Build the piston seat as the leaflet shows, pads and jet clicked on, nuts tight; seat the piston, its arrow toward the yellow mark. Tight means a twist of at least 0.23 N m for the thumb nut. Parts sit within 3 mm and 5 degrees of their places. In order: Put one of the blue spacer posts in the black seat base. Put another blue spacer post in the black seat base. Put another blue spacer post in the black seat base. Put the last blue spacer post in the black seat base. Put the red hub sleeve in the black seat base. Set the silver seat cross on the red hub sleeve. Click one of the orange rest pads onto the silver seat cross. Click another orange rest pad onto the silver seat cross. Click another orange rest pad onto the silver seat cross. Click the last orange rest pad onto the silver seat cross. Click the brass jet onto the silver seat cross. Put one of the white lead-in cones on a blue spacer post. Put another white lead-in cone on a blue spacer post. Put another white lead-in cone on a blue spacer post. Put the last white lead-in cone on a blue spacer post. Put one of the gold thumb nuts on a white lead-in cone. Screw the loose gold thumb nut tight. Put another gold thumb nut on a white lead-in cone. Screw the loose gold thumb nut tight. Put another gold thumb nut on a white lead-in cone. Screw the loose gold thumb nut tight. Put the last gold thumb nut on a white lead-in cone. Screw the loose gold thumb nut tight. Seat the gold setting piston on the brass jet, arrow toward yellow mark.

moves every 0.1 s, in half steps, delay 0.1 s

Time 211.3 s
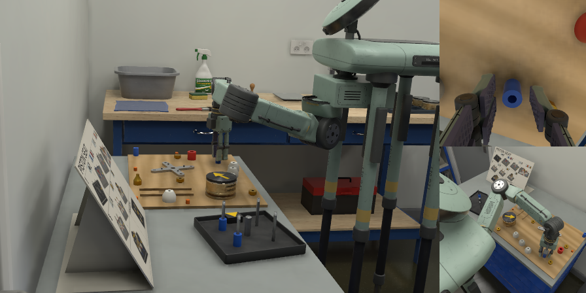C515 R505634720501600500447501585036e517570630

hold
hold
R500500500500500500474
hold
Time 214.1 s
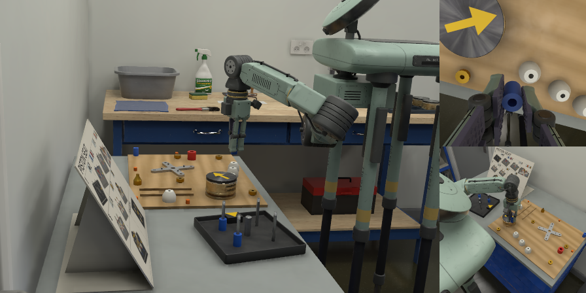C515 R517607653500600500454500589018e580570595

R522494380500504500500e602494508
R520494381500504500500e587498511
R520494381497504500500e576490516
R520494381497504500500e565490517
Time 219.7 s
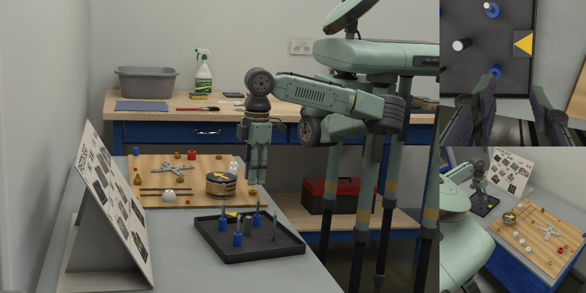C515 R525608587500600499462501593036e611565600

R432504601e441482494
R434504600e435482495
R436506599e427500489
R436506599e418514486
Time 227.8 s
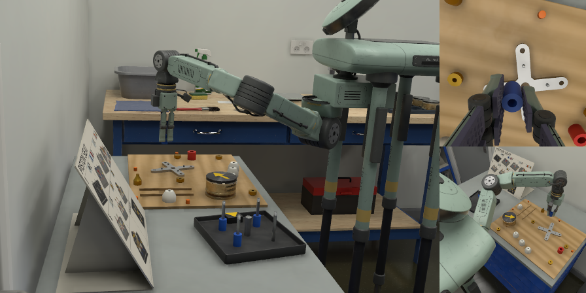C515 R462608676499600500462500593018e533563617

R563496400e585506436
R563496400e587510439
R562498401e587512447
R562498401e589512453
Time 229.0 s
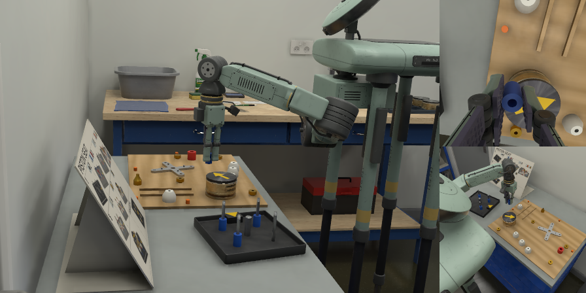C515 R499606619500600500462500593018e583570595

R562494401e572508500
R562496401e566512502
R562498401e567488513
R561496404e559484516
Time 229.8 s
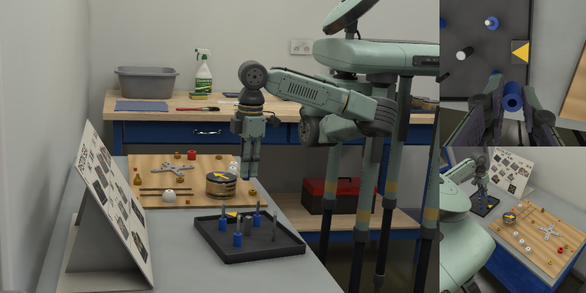C515 R526604577500600501462499593018e611570598

R559496408e520508503
R554498414e515492507
R541498431e511478512
R528498453e505478511
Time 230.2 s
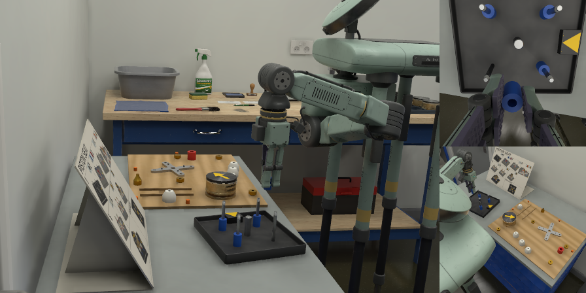C515 R538604558500600501462499593018e614569599

R512498479
R504500492
hold
hold
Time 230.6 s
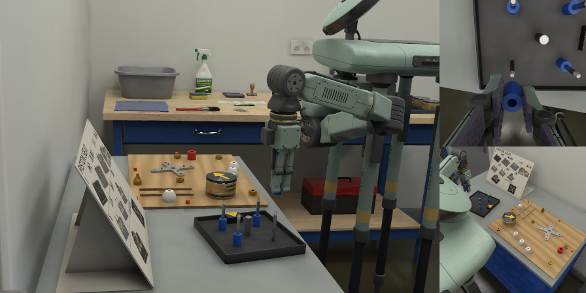C515 R541603554500600500462500593018e614568600

R498514501
R498528501
R500542500
R500548500
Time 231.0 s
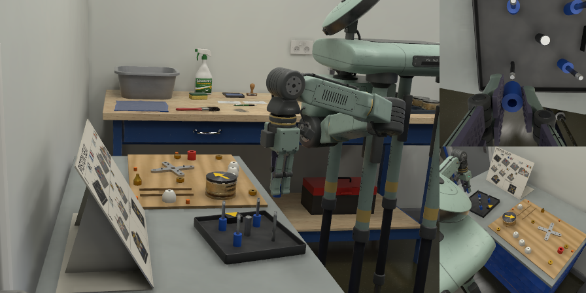C515 R541606554501600500462500593018e615569600

R500542500
R500530500e506510498
R500518500
R500514500
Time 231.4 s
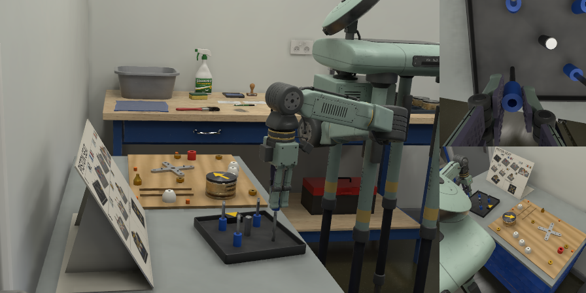C515 R541614554500600500462500593018e616573599

R500510500
hold
hold
hold
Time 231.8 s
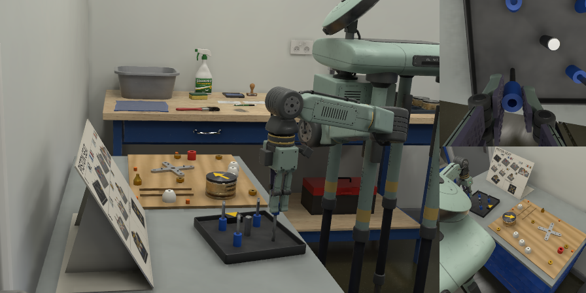C515 R541616554500600500462500593018e617574599

R498518501
R498540501
R500562500e510526497
R500570500
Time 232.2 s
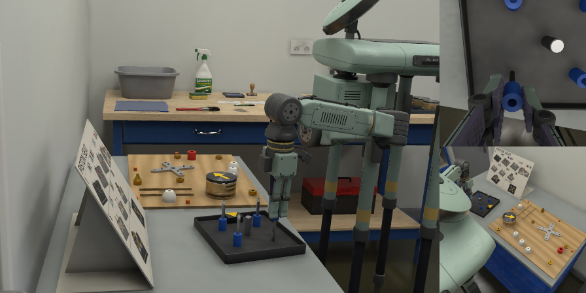C515 R541623554501600500462500593018e618577598

R500562500
R500546500
R500528500
R500516500500500500515
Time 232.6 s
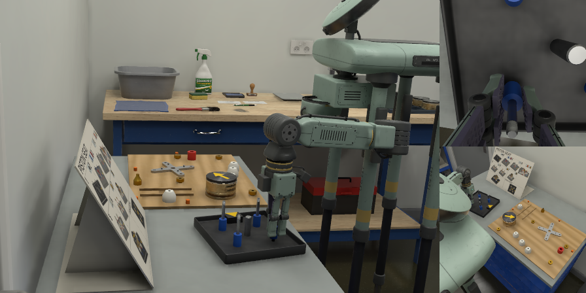C515 R541633554500600500462500593018e619582598

R500506500
hold
hold
hold
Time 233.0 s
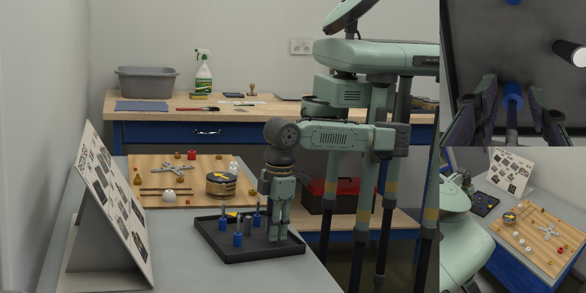C515 R541634554500600500462500593033e619583598

R500500500
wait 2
R500480500
R500456500e495474504
R500424500e492458506
R498404501e485450506
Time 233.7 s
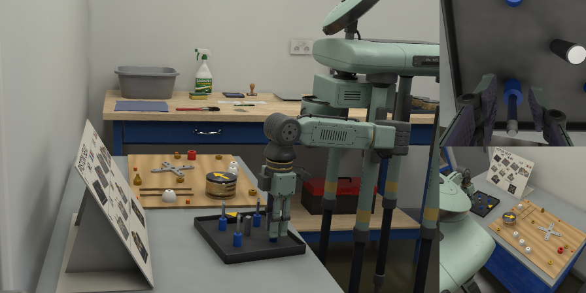C515 R541629554500600500462500593033e619579598

R496400508e486452508
R494416522500500500513e489458508
R484446549e497468510
R474476576e503480508
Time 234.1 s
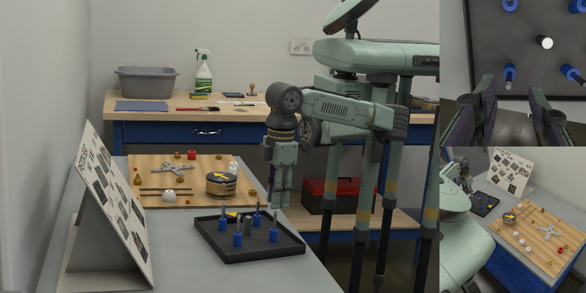C515 R540612556500600500462500593033e617572599

R466496596e505488506
R465502605e501488504
R462504611e498488504
R462504611e491486501
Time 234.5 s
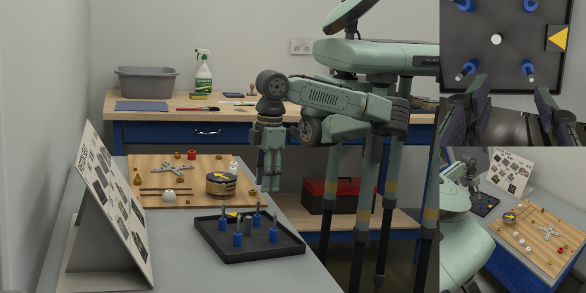C515 R533609577500600499462501593046e617567601

R464506610e483486500
R462506611e476486498
R462506611e469482498
R461504613e462478498
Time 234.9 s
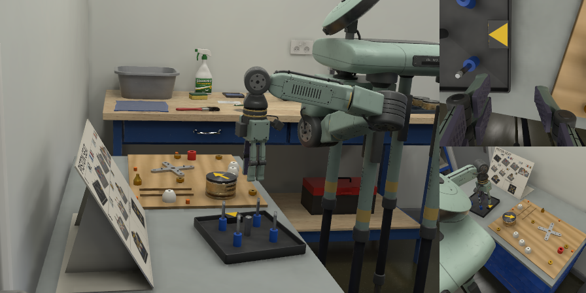C515 R525610600500600499462501593046e613564601

R461504613e450494489
R462506611e437510481
R461506610e433500487
R461506610e422502488
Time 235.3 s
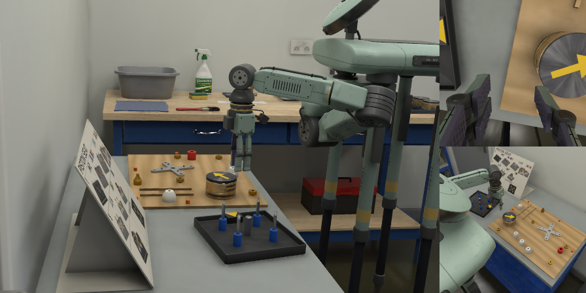C515 R517611622500600499462501593046e601562599

R462504611e411506490
R461504613e405502495
R462504611e396508499
R461504613
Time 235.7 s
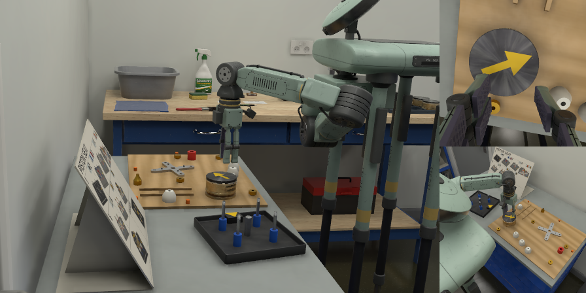C515 R510612642500600499462501593046e587562598

R463506609e389504517
R463504609e386504526
R462504611e387502535
R462506611e383512543
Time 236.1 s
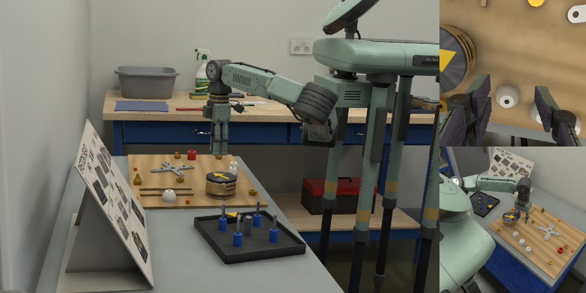C515 R501613667500600499462501593046e558562603

R462506611e386508553
R463506609e396502561
R461502610e395510569
R462504611e401514575
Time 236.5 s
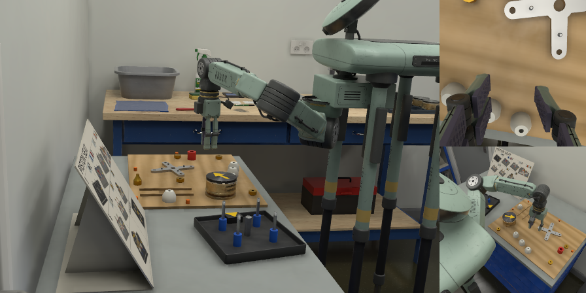C515 R493613690500600499462501593046e535564615

R462506611e414502582
R462506611e427490590
R463502606e437490590
R466504599e445494587
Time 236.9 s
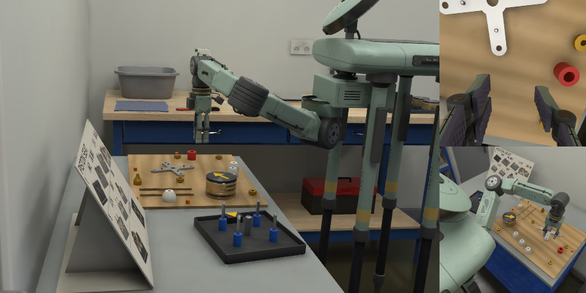C515 R485614713500600499462501593046e518563633

R474504576e461498565
R480502551e476498545
R489500525
hold
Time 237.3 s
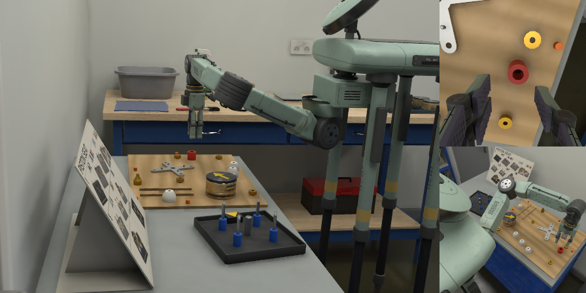C515 R480615727500600499462501593046e512563644

hold
hold
hold
hold
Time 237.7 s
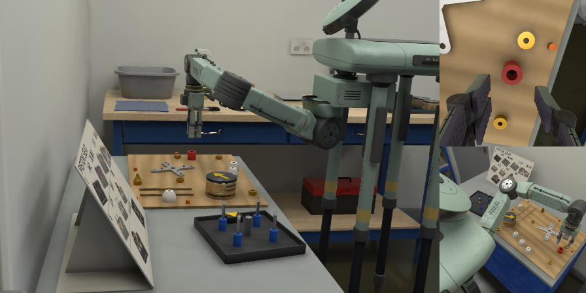C515 R480615728500600500462500593046e512563644

R500520500
R502540499
R502550499
R502544499
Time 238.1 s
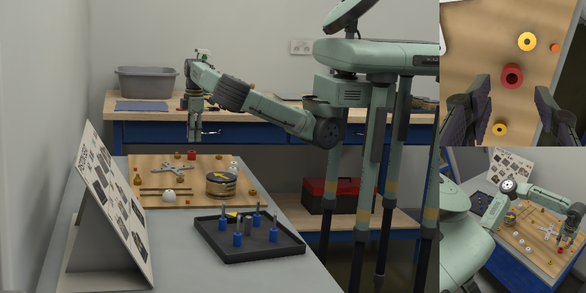C515 R480620727500600500462500593046e512565643

R500526500
hold
hold
hold
R500514500
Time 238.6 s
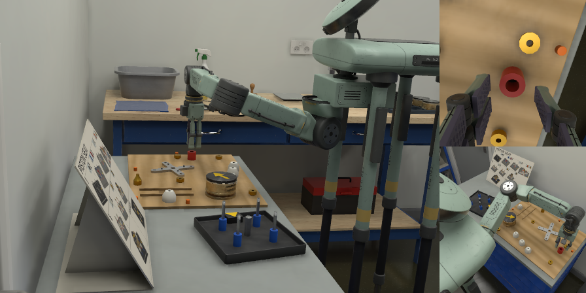C515 R480625727500600500462500593046e511568642

R500528500e497510500
R500540500e497512500
R500542500e496514498
R500532500
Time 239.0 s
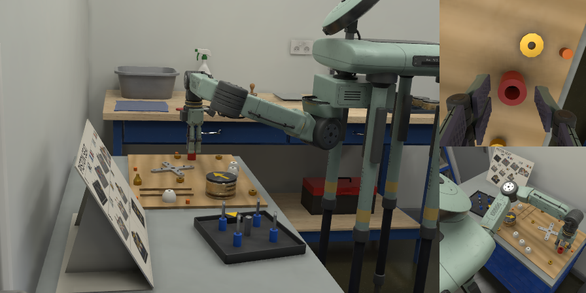C515 R480631727500600500462500593046e510569642

R500518500
R500508500
hold
R500502500
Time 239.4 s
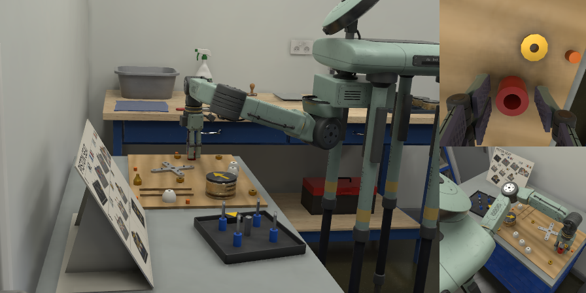C515 R480634727500600500462500593046e510571642

R500500500500500500474
hold
hold
hold
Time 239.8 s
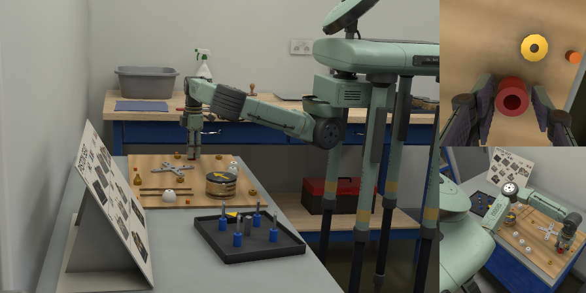C515 R480634727500600500462500593032e510572642

hold
hold
hold
hold
R500480500
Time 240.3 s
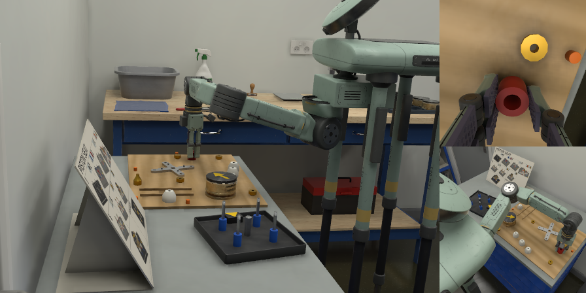C515 R480634727500600500462500593030e510572642

R500458500
R502426499e511466505
R502408496e517458503
R506408478e523460488
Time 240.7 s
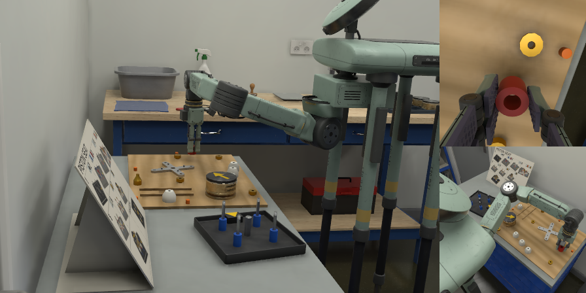C515 R480624727499600500462500593030e512566642

R511428455e529472469
R518454425e543484439
R524480404e552498422
R528494393e561508414
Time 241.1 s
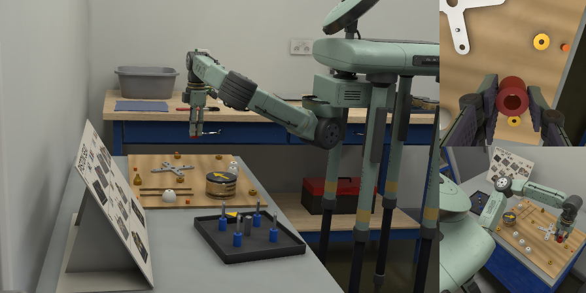C515 R482611719499600500462499593030e517562636

R529498387e567514412
R529500390e569520418
R529500390e572524423
R529500390e577524429
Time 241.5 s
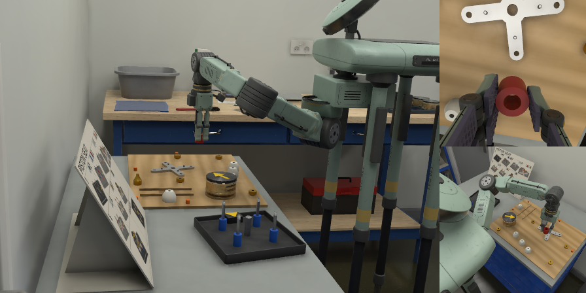C515 R489610694499600500462499593030e535566614

R528500388e582524433
R528500388e584524442
R528500388e589526445
R529500387e603500458
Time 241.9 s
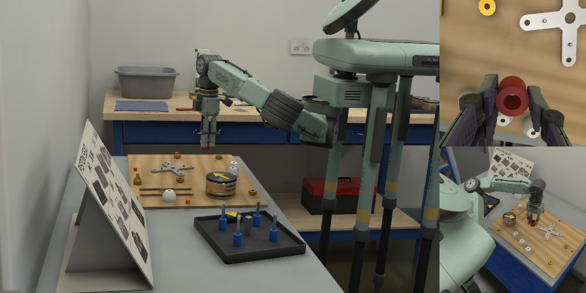C515 R494610674499600500462499593030e548570604

R529500390e603496465
R530498389499500498500e604490474
R527500391e597494481
R526500390e589500487
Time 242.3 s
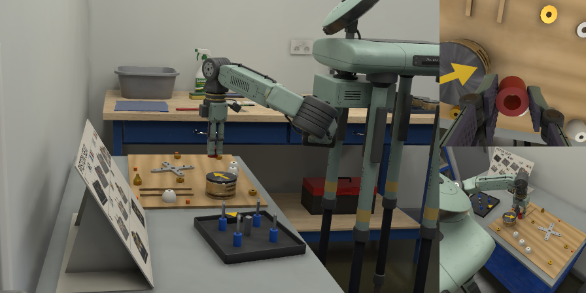C515 R501610652500600500462500593030e569571596

R527500391e584500493
R529498387e583494499
R529498387e574498500
R529498390e562508500
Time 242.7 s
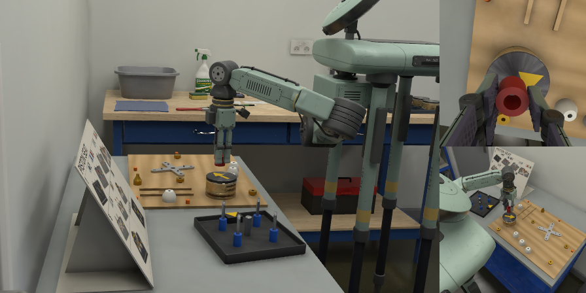C515 R507610629500600500462500593030e588570595

R527500391e557492508
R528500388e554488510
R529498390e539498506
R527500391e530512500
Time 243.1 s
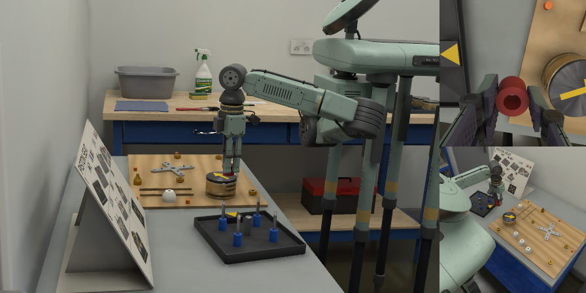C515 R514610603500600501462499593030e602570596

R527500391e522514499
R528500388e517512500
R529500390e514494505
R527500394e509480509
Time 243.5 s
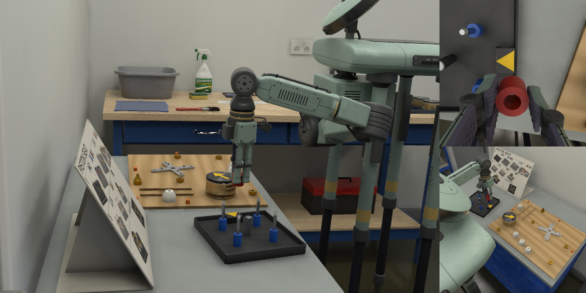C515 R520609581500600501462499593030e606572596

R524498401e502484506
R518498423e496496501
R511500447
R504500475
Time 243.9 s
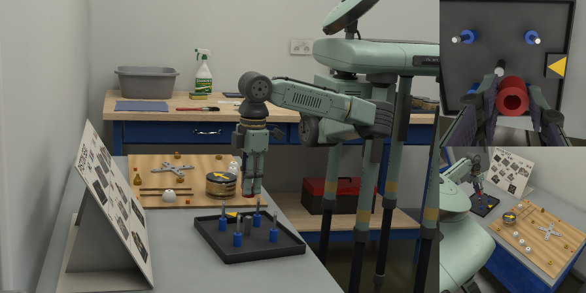C515 R525609563500600501462499593030e605570597

hold
hold
hold
R498514501
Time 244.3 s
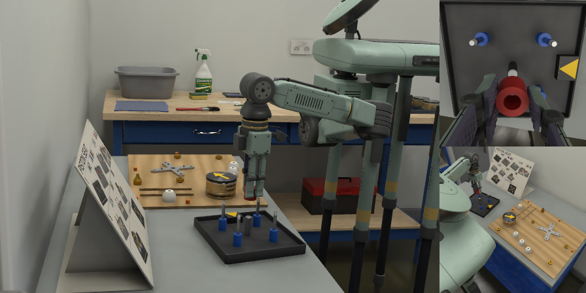C515 R525609561500600500462500593030e605570596

R498530501
R498546501
R500550500
R500542500e508516497
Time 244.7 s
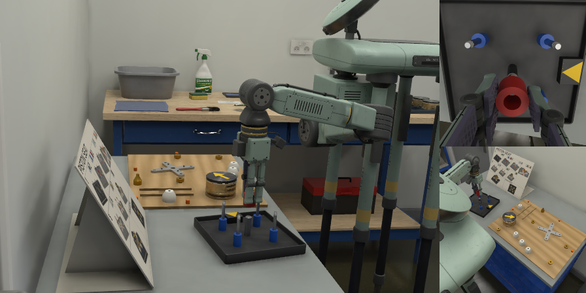C515 R525615561500600500462500593030e606573596

R500530500
R498520501
R500516500
R500510500
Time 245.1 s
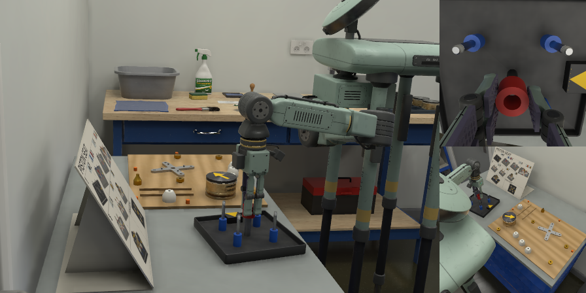C515 R525622561500600500462500593030e607577595

hold
hold
R500520500
R500540500
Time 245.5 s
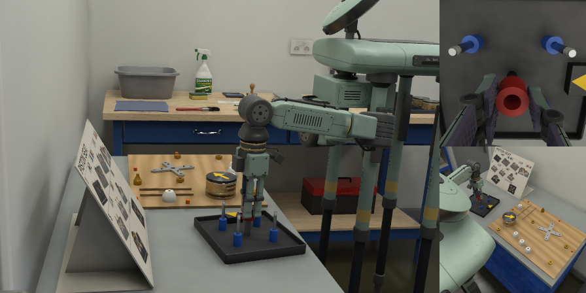C515 R525623561500600500462500593030e607578595

R500550500
R500544500e506518498
R500532500e504510499
R500518500500500500515
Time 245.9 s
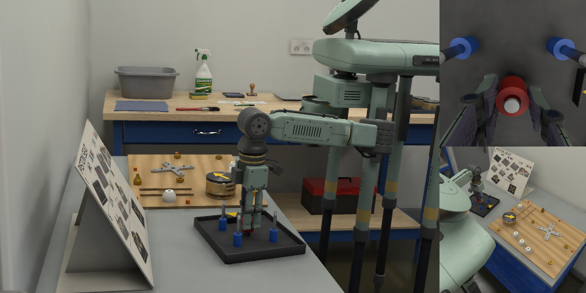C515 R525632561500600500462500593030e608582594

hold
R500502500
hold
hold
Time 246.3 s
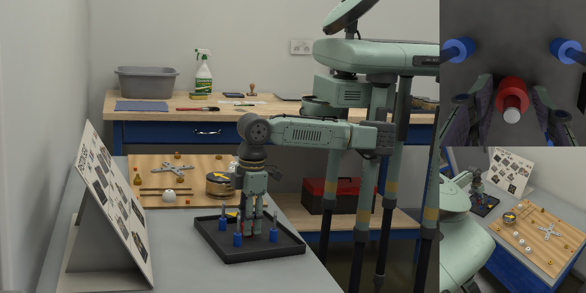C515 R525634561500600500462500593045e608582594

hold
R500480500
R500458500
R500428500
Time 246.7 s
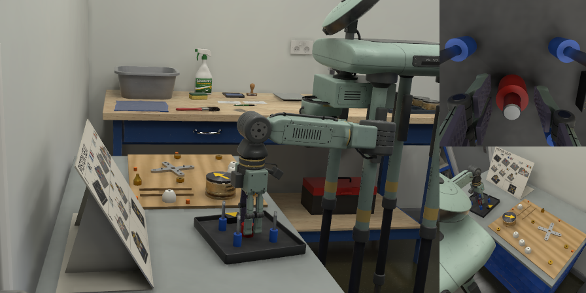C515 R525630561500600500462500593045e608581594

R500410500e489454508
R495406506e485448511
R490414517500502500537e485454511
R481446541500506500500e487470507
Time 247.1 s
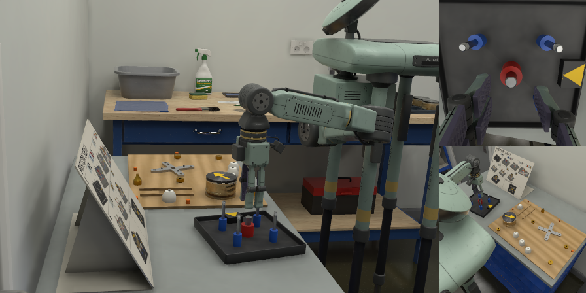C515 R524612562500600500463500593045e605572596

R470472564500510500500e491482504
R462494587500514500500e488490501
R456502596500516500500e482494499
R455506602502516499500e473496497
